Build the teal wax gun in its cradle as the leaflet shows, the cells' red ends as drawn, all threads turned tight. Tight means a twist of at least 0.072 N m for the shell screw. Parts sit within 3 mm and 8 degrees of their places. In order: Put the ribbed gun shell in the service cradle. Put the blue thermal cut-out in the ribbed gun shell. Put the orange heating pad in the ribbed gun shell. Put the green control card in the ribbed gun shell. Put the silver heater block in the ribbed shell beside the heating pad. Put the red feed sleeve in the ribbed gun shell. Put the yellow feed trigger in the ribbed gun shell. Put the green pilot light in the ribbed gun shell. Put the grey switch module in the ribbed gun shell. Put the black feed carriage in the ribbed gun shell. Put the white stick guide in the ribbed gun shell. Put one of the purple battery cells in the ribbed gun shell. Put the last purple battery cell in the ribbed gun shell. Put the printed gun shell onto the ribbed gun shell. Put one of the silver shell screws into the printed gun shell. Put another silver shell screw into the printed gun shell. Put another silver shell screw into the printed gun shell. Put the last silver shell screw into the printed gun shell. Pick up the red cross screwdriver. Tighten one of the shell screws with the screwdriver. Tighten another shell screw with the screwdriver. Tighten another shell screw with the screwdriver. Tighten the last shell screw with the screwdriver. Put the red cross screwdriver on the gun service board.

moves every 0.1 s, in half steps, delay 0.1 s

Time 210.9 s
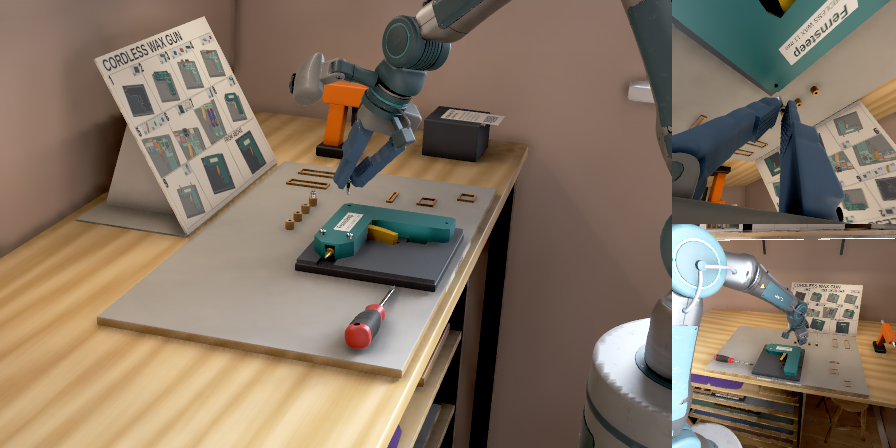C520 R507635668463591518410470469007e588523602

hold
hold
hold
R502498499
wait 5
R501500498501500502500
R501502498503500503500
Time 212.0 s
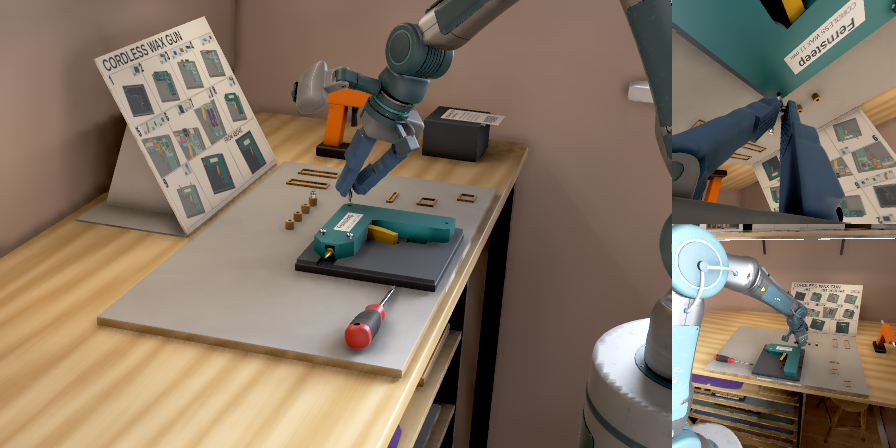C520 R507637668463591518410470469007e587523602

R501502498
R501502496
R501504496
R501504496
R501502498
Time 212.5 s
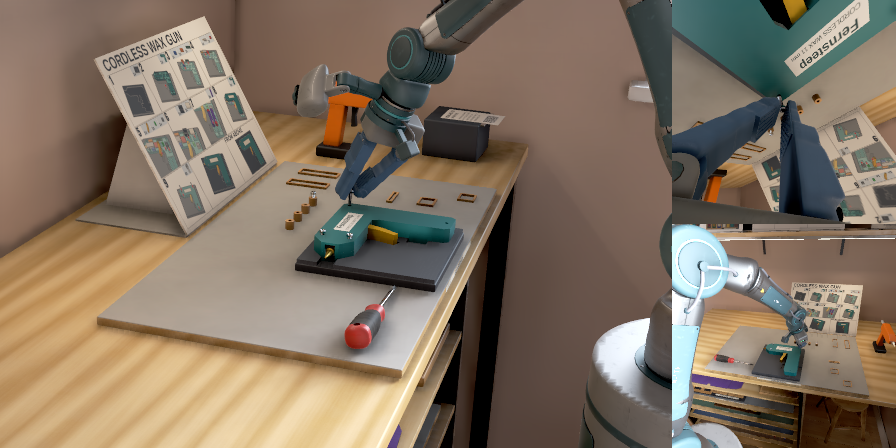C520 R507639668462590519410469468007e587523602

hold
hold
R502498499
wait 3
R501500496
hold
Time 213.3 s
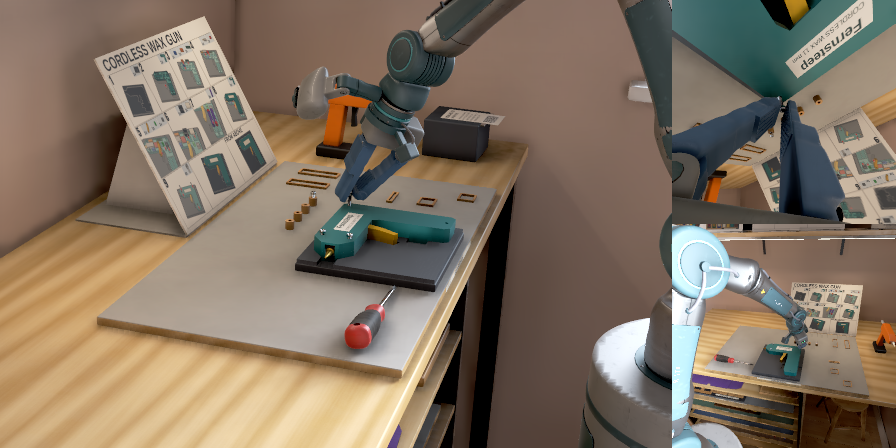C520 R507639668462590519410469468007e587523603

R501502496
R502500499
R502500499
hold
hold
R501498496
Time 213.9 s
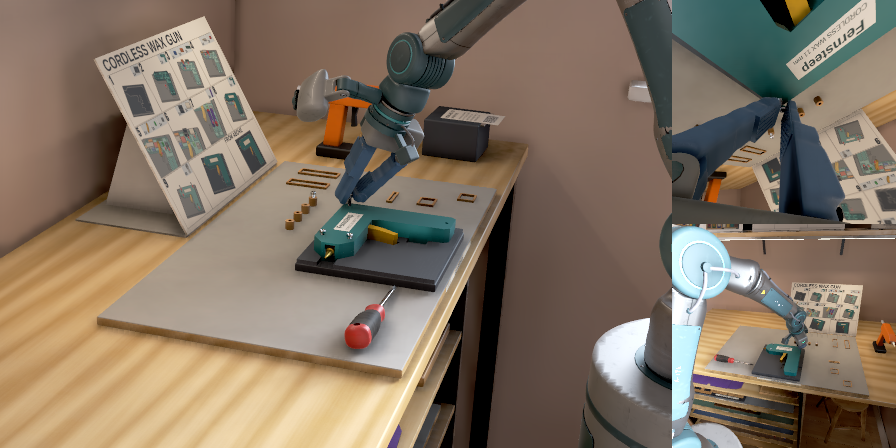C520 R507640668462590519410469468007e587523603

R501500496
hold
R501498498500500500510
R501496498500500500505
hold
hold
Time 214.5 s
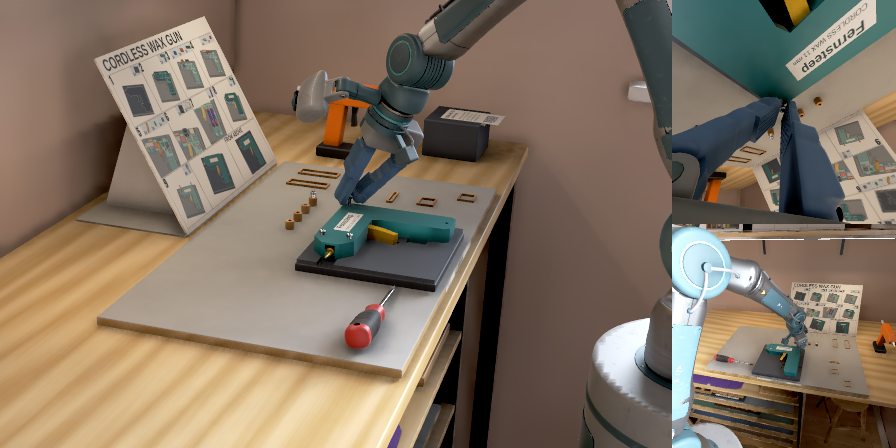C520 R507640668462591519410469468013e586523603

hold
hold
R502490499
R502482499
R501470498
R499464502500504500500
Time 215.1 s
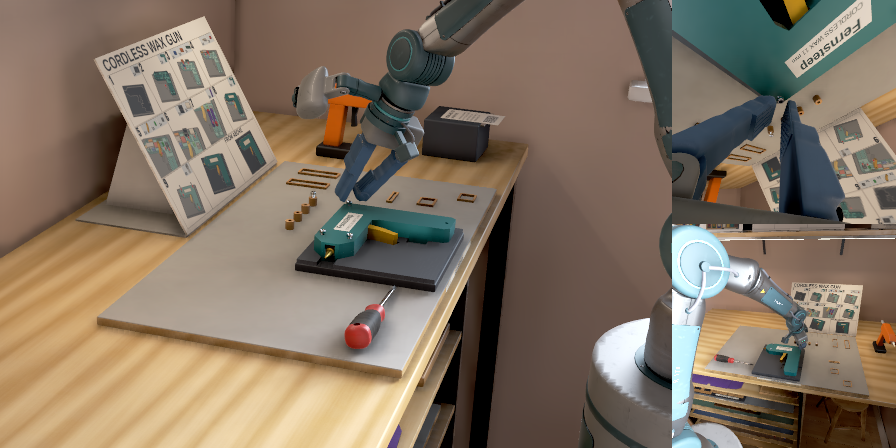C520 R507638668462591519410469468012e587523602

R489472526498526499500
R478486556495552496500
R468500576493570496500
R469502583496574499500
R473504575499570502500
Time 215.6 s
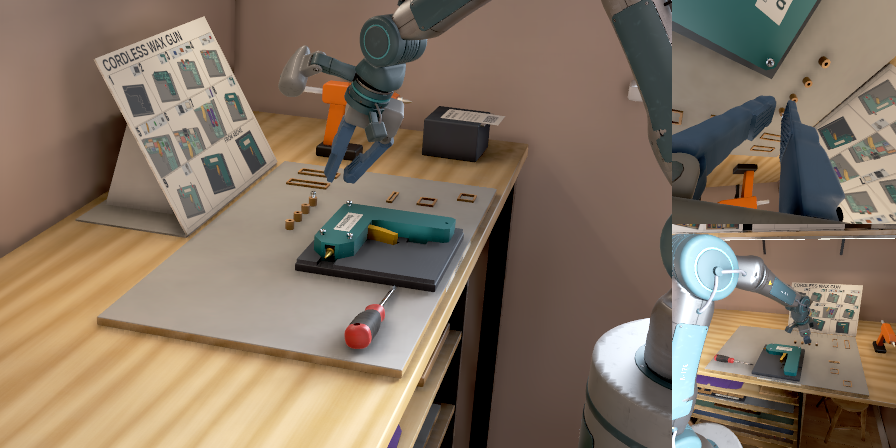C520 R501635682475592529405471510012e580528607

R475508566503562503500
R479516554503552503500
R484520543505542504500
R491524526503528503500
R496524513503514503500
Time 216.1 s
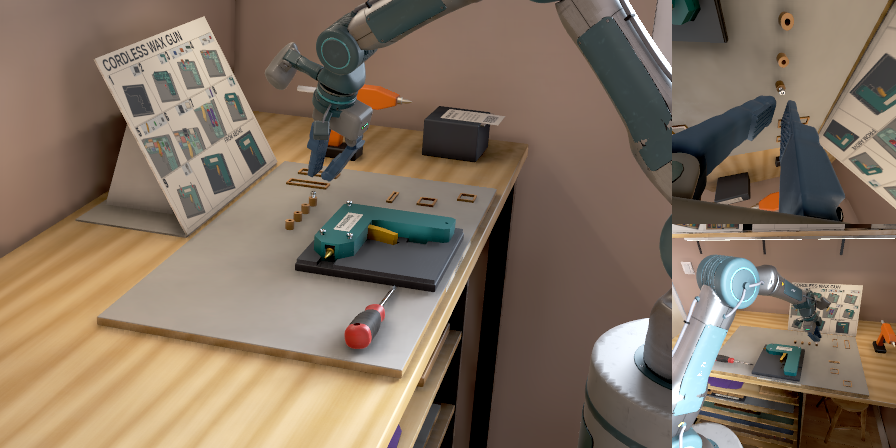C520 R496640695488591539418469548012e569538614

R499514504
hold
hold
hold
R503498497
hold
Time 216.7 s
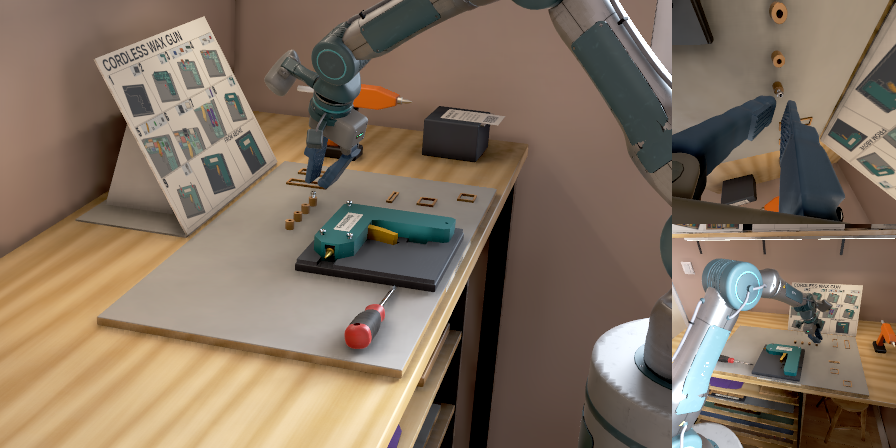C520 R496642696488591540419468549012e568539615

hold
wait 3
R496510501
R493522502
R493528502
R498522499
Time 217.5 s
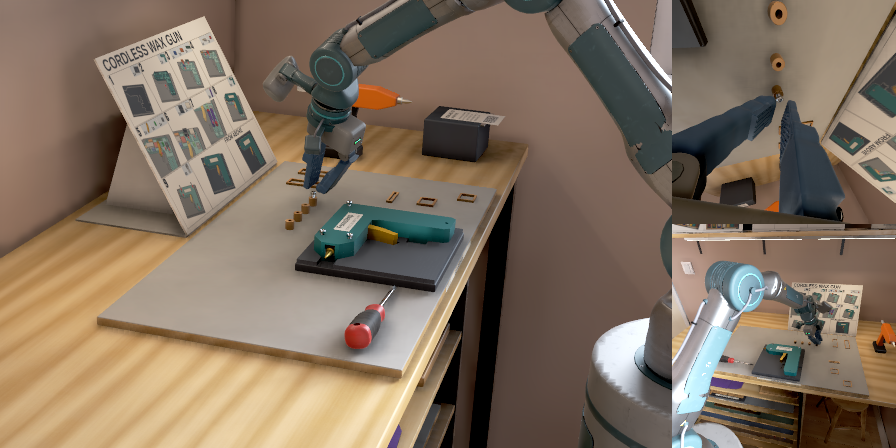C520 R495646697488591540419468549012e567541616

R503514497
R505508497
R503504497
R501500498
hold
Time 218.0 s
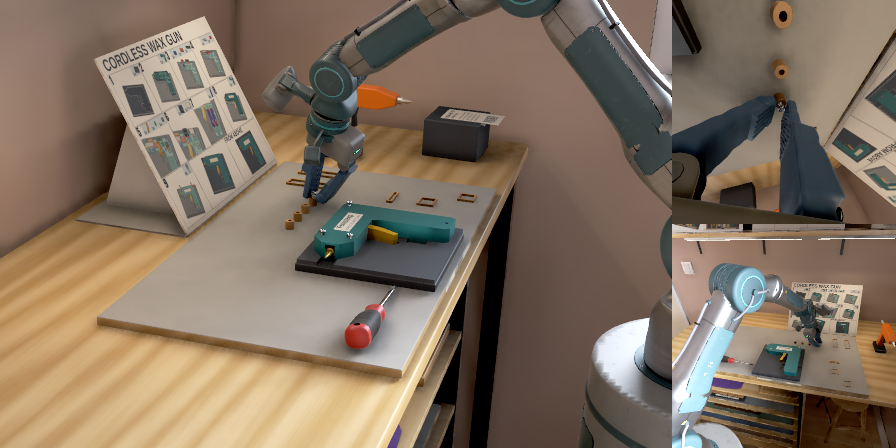C520 R495649697488591540419468549012e566542617

R501496498500500500488
hold
hold
hold
hold
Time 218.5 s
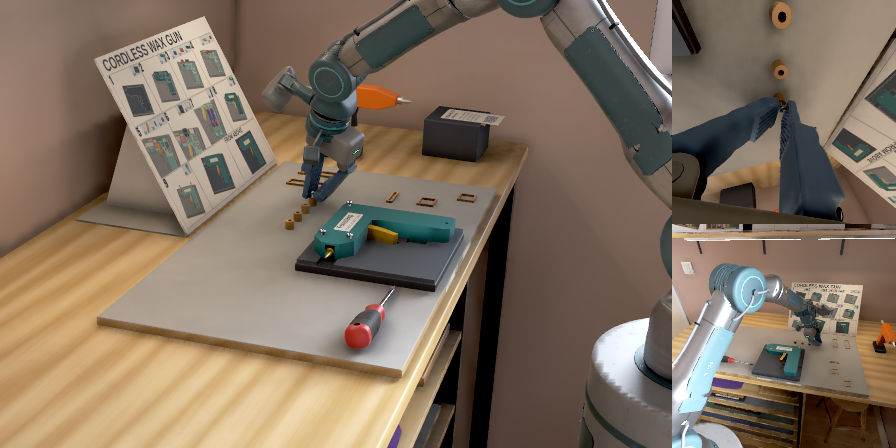C520 R495649697488591540419468549007e566542617

hold
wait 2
R502488499
R503480497
R503466497
R506456493
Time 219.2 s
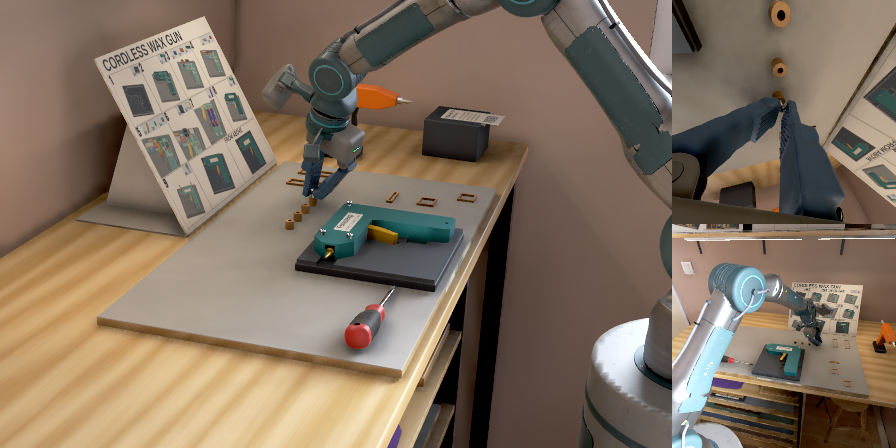C520 R495647697488591540419468549007e567541616

R520446481501494498500
R542444462499488498500
R569452440499480498500
R587468425499474498500
R598484415499472498500
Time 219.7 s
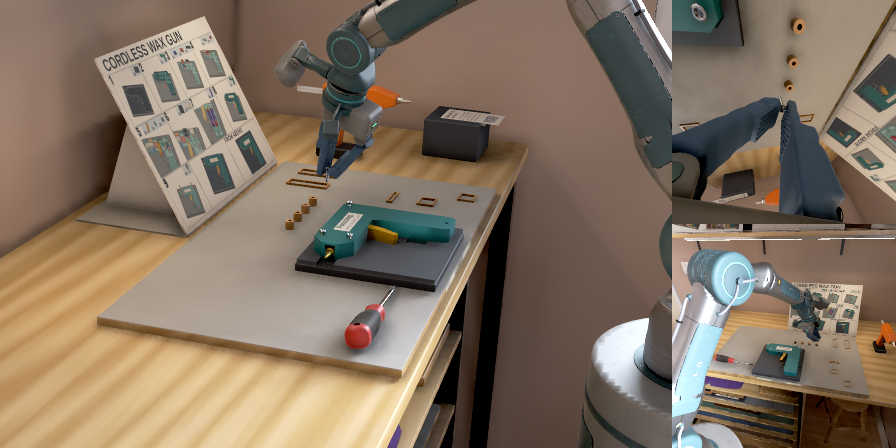C520 R505635688485591538414469540007e580528606

R599494411499472498500
R599498411499470498500
R599500413499470498500
R593500418501472498500
R585500424501474498500
